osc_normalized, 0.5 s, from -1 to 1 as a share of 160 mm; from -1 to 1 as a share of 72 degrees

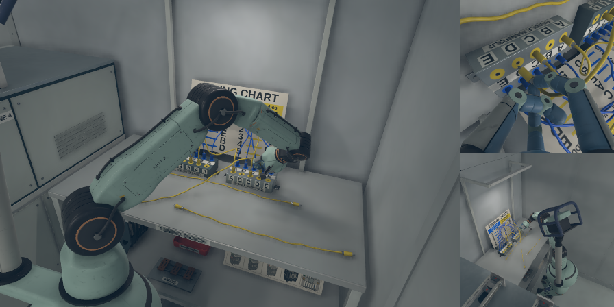R 543 -281 97, 49 52 -70, 47 51 71, 13, tips 0 28 101, 7 -1 140, -8 -2 141. Base. Camera -447 -423 712, 84 22 -49, 28 -96 4

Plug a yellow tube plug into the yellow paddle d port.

[-0.015, 0.022, -0.015, 0.000, 0.000, 0.000, 0.77, 0.000, 0.000, 0.000, 0.000, 0.000, 0.000, 0.000, 0.000, 0.000, 0.000, 0.000, 0.000]
